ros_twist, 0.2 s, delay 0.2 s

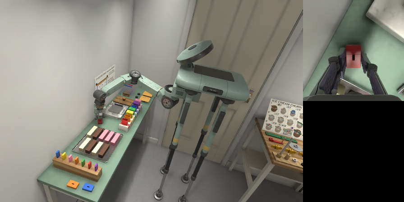R 722 212 24, 5 -9 -99, -85 -52 0, 33. Base. Camera 173 1206 947, 14 -84 -53, -96 -25 14

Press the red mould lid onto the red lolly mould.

twist: {linear: {x: -0.054, y: -0.003, z: 0.114}, angular: {x: 0.00, y: 0.00, z: 0.46}}
gripper: {position: 0.001}
cmd_vel: {linear: {x: 0.000, y: 0.000}, angular: {z: 0.00}}
